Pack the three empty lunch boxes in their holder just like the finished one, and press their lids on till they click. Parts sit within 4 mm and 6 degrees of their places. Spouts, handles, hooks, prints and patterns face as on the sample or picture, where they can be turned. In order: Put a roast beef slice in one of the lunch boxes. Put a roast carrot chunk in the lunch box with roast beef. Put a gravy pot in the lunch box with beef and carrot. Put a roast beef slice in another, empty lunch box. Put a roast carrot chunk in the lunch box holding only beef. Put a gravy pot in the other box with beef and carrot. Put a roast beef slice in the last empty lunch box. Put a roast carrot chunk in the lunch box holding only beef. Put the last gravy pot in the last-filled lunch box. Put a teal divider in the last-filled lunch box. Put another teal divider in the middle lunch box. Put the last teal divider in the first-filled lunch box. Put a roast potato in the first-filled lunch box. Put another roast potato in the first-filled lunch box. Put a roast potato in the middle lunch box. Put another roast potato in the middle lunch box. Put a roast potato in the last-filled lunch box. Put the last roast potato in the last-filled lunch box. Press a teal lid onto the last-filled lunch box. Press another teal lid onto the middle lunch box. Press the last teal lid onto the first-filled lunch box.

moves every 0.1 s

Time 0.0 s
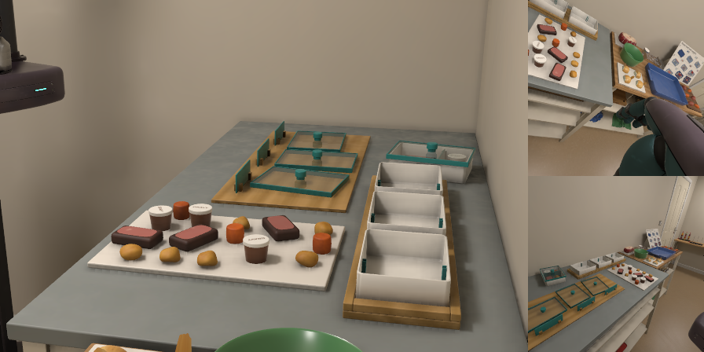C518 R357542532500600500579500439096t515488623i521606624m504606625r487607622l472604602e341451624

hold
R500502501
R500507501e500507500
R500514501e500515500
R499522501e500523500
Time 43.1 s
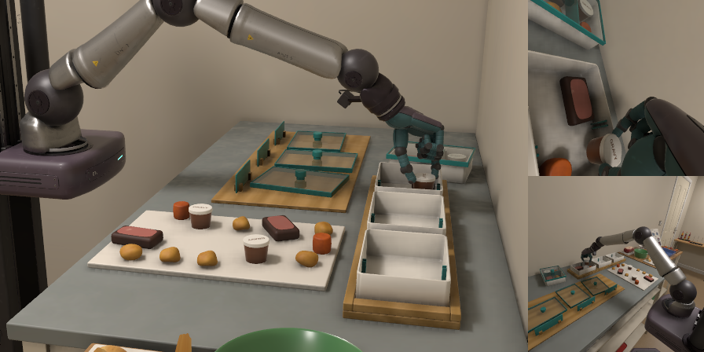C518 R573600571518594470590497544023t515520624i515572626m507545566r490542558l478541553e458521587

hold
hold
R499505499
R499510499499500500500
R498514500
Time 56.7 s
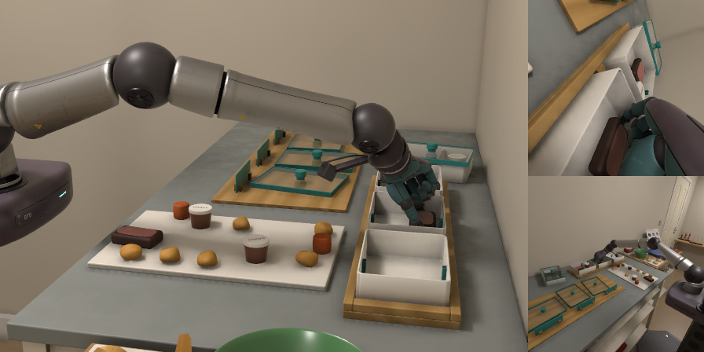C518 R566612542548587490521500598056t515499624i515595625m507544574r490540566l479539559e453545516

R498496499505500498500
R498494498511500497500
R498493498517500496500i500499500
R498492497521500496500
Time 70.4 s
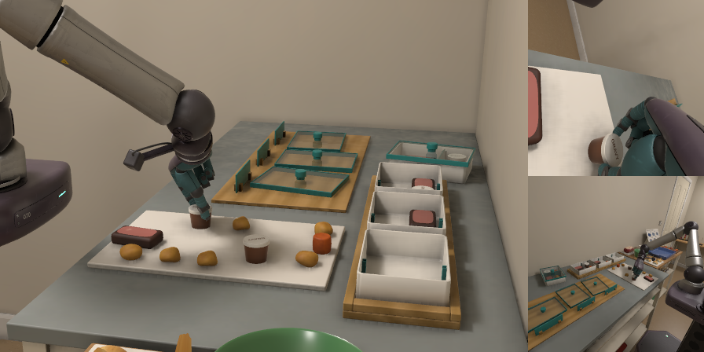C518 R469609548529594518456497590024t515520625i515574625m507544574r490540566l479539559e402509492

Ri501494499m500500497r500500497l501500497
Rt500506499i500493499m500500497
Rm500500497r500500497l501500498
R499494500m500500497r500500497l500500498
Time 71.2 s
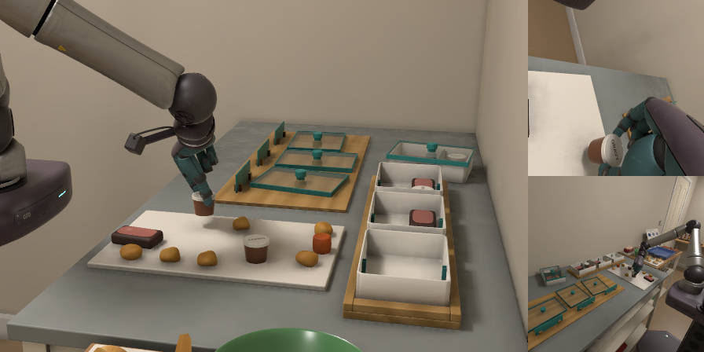C518 R471601548530594517459497591023t515520624i514572625m507544566r490540559l479540554e399506494

R532483493500516500500
R541489490500520500500
R546492490500523500500t500506499r500502499l500501500
R548493489500524500500
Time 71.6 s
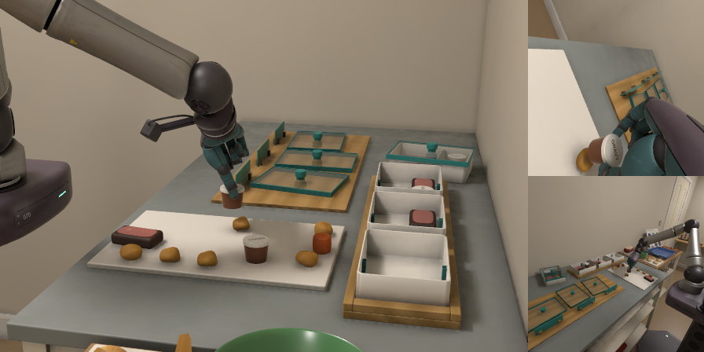C518 R485597544532594510481496598023t515520624i514572625m507544565r490542558l478541553e402505496

R549493489500525499500
R549493488500525499500
R550492488500525499500
R550492488500524499500
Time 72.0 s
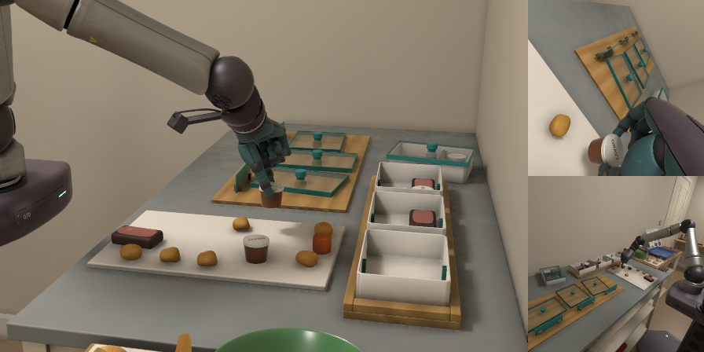C518 R502595540533594500510496599023t515520624i514572625m507544565r490542558l478541553e407506498

R550493489499524499500
R550493489499524499500
R550493489500525499500
R550493489500525499500
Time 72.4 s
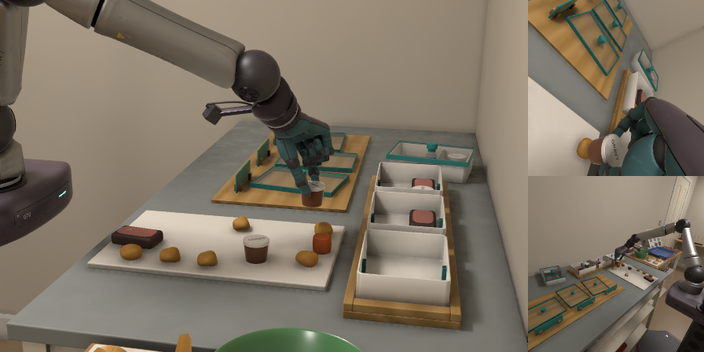C518 R519593535532594491537497593023t515520624i514572625m507544565r490542558l478541553e415506504

R549494488500525500500
R549495489499524500500
R550497488499524500500
R550498489499525499500
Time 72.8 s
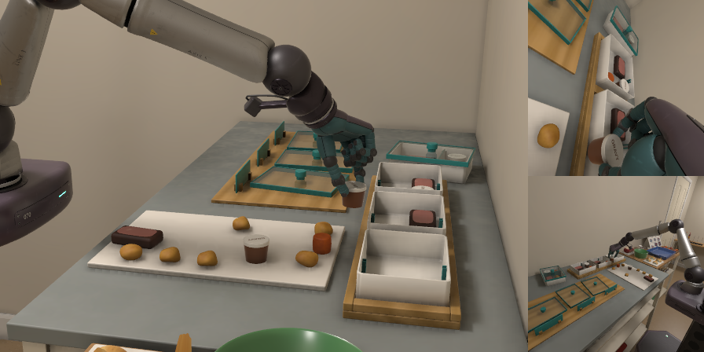C518 R536592531527594482562497578023t515520624i514572625m507544565r490542558l478541553e425508512

R551499488499525499500
R550499488499524499500
R549499488499524499500
R544500490499522499500
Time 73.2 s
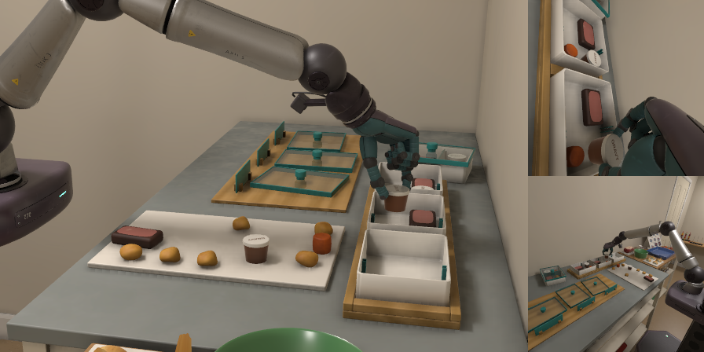C518 R553592526521594475581497558023t515520624i514572625m507544565r490542558l478541553e436513523

R537502492499518499500
R527507494499514499500
R517514495
R509519497500505499500
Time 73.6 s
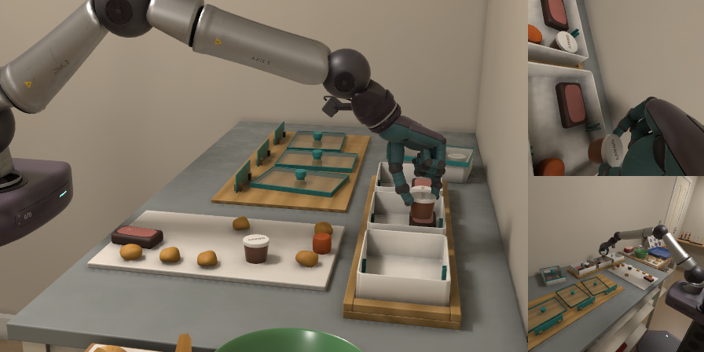C518 R562595524518594471589497545023t515520624i514572625m507544565r490542558l478541553e445520531

R503520498
R500516500
R499510500
hold
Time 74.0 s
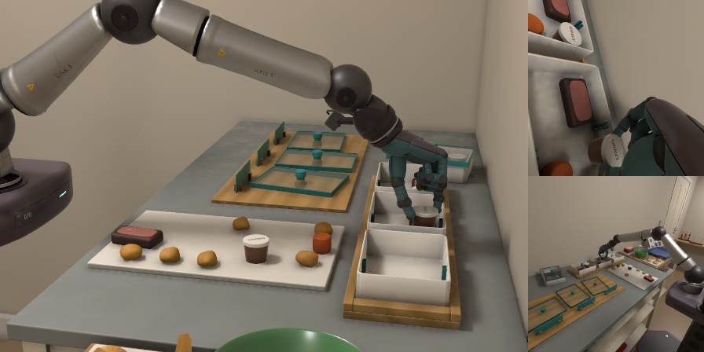C518 R563600524518594471590496544023t515520624i514572625m507544565r490542558l478541553e446522531

hold
R498499499
hold
R498499499
R498504499499500501500
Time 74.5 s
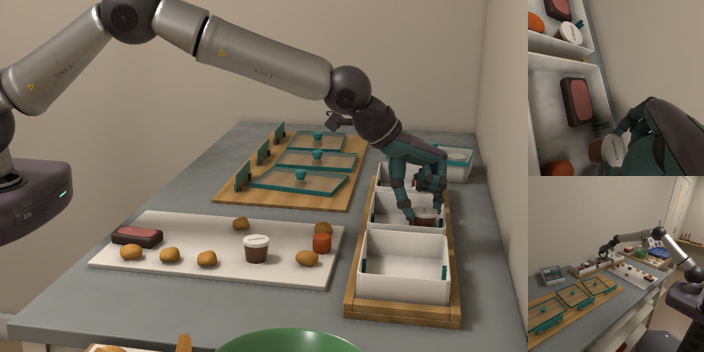C518 R563601524518594471590497544023t515520624i514572625m507544565r490542558l478541553e446523531

R497509498499501501500
R497513499
R497513499
R498511499
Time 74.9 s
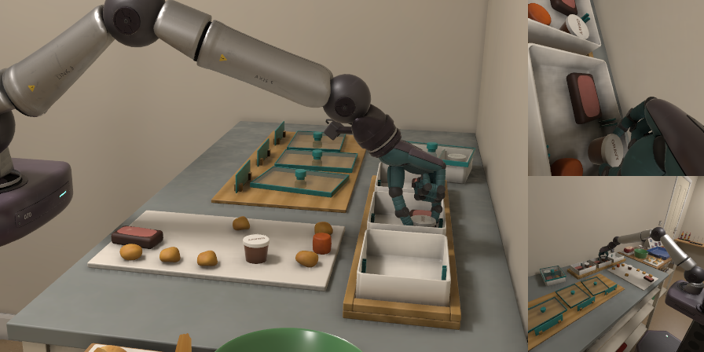C518 R562604524517594470590498543023t515520624i514572625m507544565r490542558l478541553e447524532

R498509499t500505499i501496499
R498506499t500502500i500499500
Rt500499500i500501500
Rt500497500i500503500
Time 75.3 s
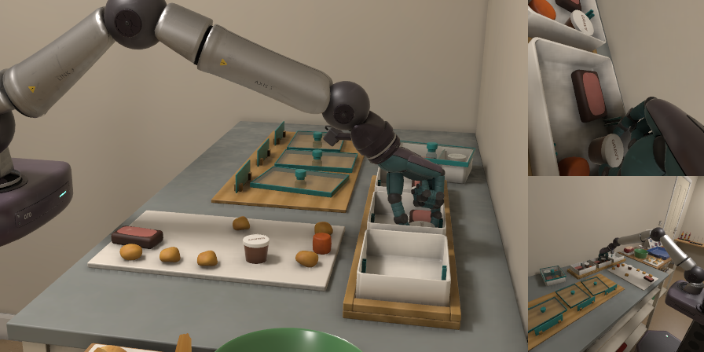C518 R562607524517594470590498543025t515519624i514574625m507544565r490542558l478541553e448524531

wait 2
Rm500500503r500499502l500499502
Rm500500506r500498504l500499504
R498498500i500501500m500500506r500500504l500500503
R499490501m500500505r500500504l500500503
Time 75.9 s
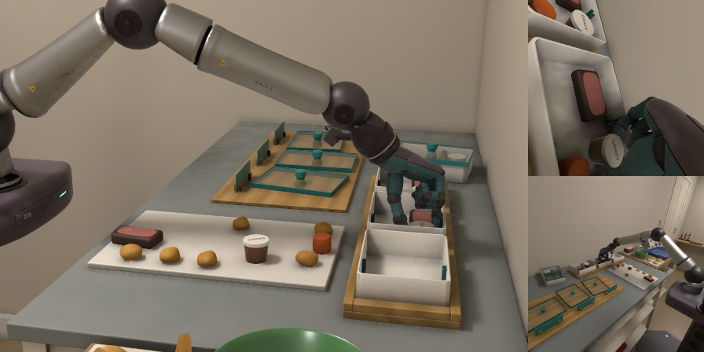C518 R562607524517594470590498543028t515517624i515576625m507544571r490541561l478540556e448524531

R499482503
R499477504m499500502
R498478504r500500502l501500501
R498485502
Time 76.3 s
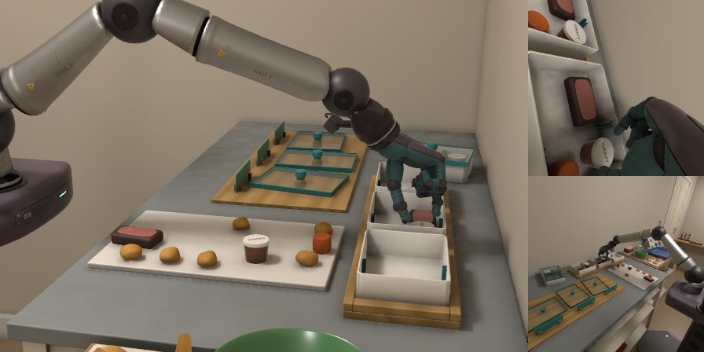C518 R562601525517594470590498543028t515517624i515577625m506544574r490541564l478540558e446522532

Rr500499501e499499499
R498497500t500496500i500504500r500499501l500499501e499500495
R490494500498502501500t500484500i500516500e494492500
R478488500496504503500t500478500i500521500e488481510
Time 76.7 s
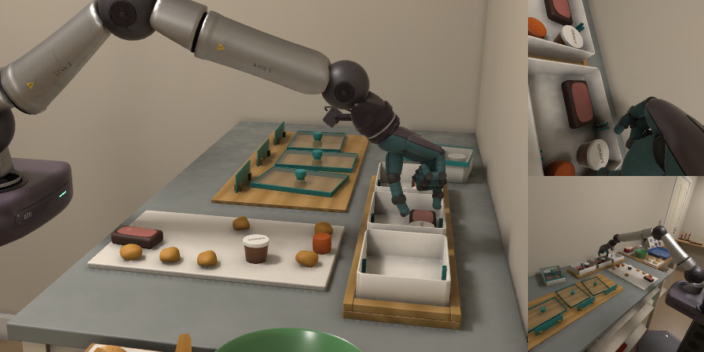C518 R561599525516594469590498543035t515512624i515582625m506544574r490540566l478539559e445521532

R461487502493508506500e480470525
R447490503490510509500
R438495503489512510500
R433498501488513511500
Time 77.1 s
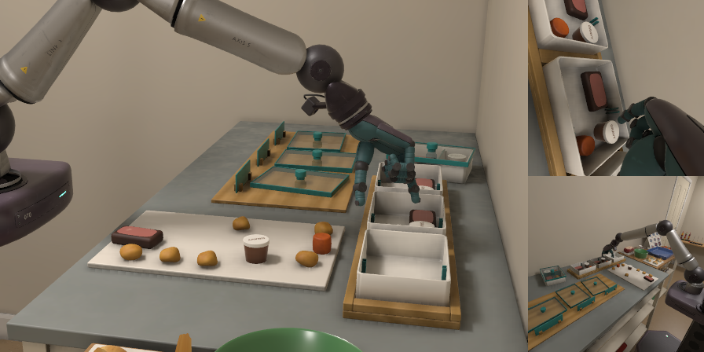C518 R546596526505591459594510533061t515495624i515598625m506544574r490540566l478539559e437509542

R432499501489513510500
R431500501490513509500
R431500501491512508500
R430500501491512506500
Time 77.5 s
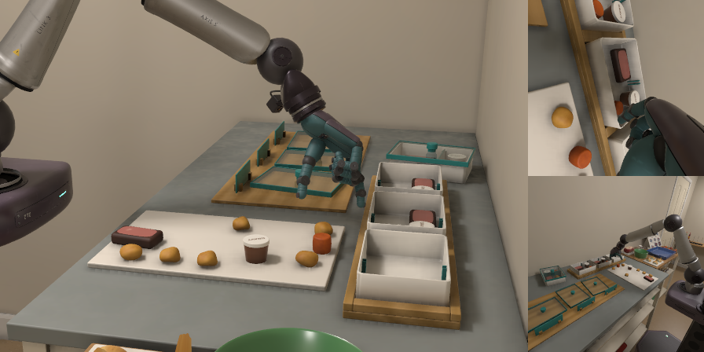C518 R523596527489586450596522518061t515494624i515598625m506544574r490540566l478539559e426500556

R430500501492512504500
R430500502492512502500
R430500502493512500500
R430500502493512499500
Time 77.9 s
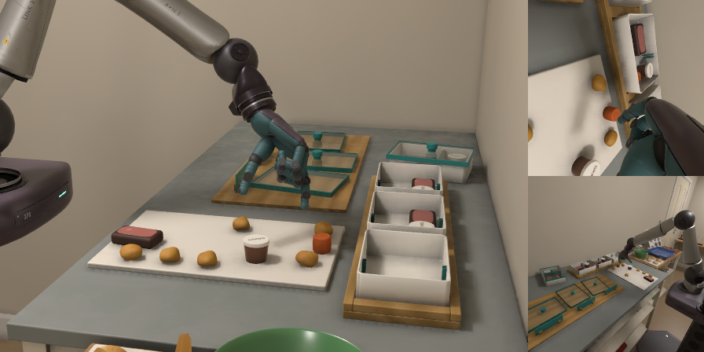C518 R499596527480581444597526502061t515494624i515598625m506544574r490540566l478539559e412494565

R429500502492512497500
R429500502492512495500
R429500503491513492500
R430500503491513490500
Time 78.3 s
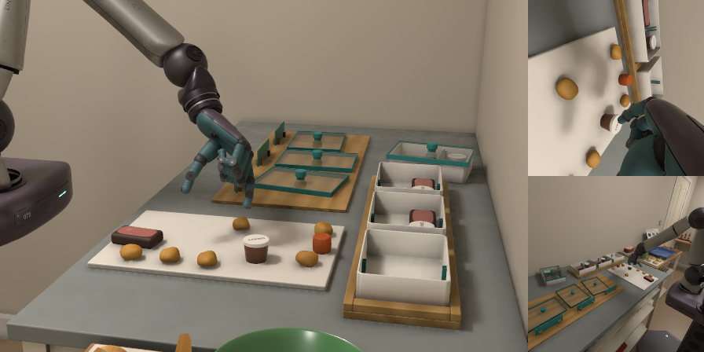C518 R476596528476577441597520487061t515494624i515598625m506544574r490540566l478539559e396489571

R431500503490513489500
R432502503490512489500
R441508502491511491500
R452515501492509493500
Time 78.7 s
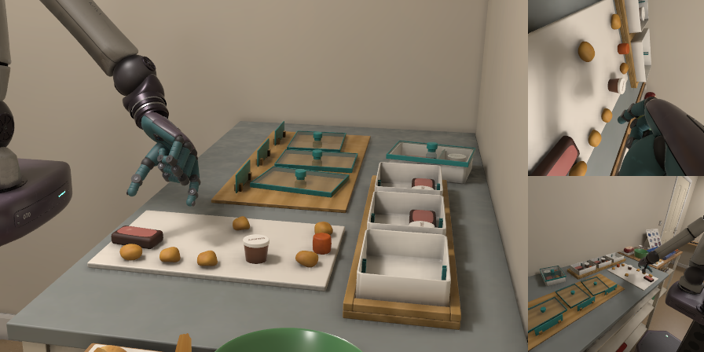C518 R456596530476574437596508473062t515494624i515598625m506544574r490540566l478539559e382487569

R468520500494506495500
R482520500
R491515500499502499500
hold
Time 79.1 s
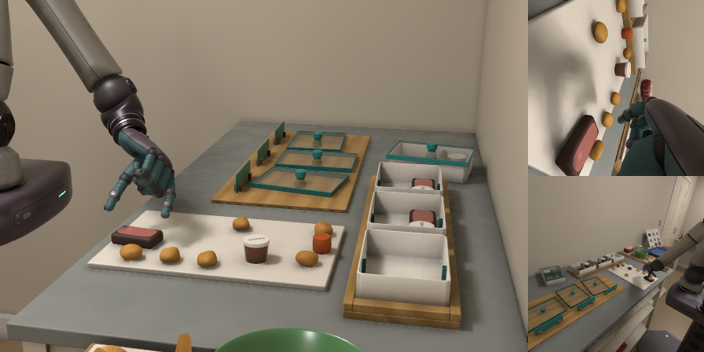C518 R445603530476571433594500466062t515494624i515598625m506544574r490540566l478539559e383490578

hold
hold
R500500499
hold
R500503500
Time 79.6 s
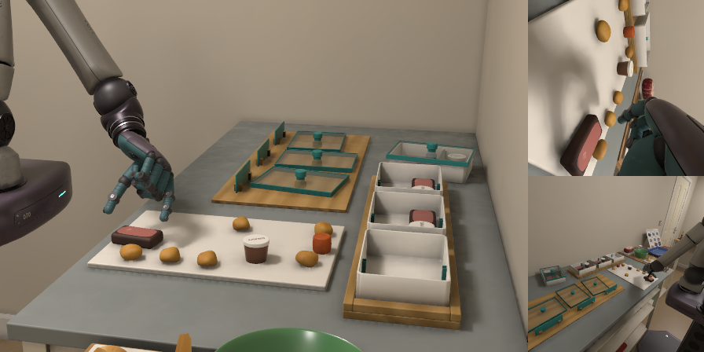C518 R445604530476571434594500466062t515494624i515598625m506544574r490540566l478539559e384490579

R500509501
R499516502499500500500
R499521501
R499522501t500506500i500494500
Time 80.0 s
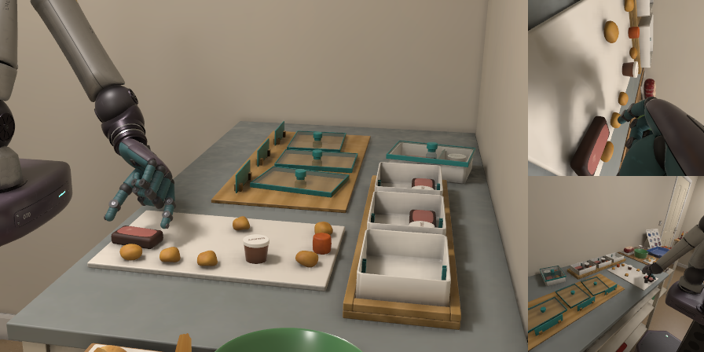C518 R445607531476570433594500466062t515494624i515598625m506544574r490540566l478539559e387494587

R499519499
R499514499t500505500i500494500
R499508499t500505500i500495500
Rt500503500
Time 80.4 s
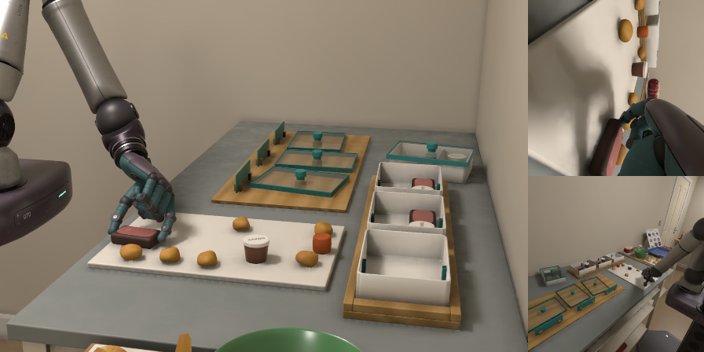C518 R445613531475570433594500466052t515501624i515592625m506544574r490540566l478539559e391499595

Rt500505501i500494501m501500498r500500498l501500499
Rt501505501i501495501m501500497r500500497l501500497
Rt501506501i501494501
Rm500500497r500500497
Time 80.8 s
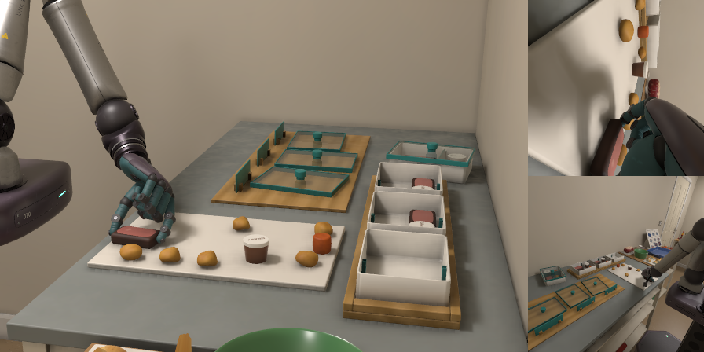C518 R445614531476570433594500466050t514502625i514591625m507544572r490540564l479539557e391499595

Rr500501498l500501498
R500500499m500500498
R500491499
R500480499
R503468498501499501500
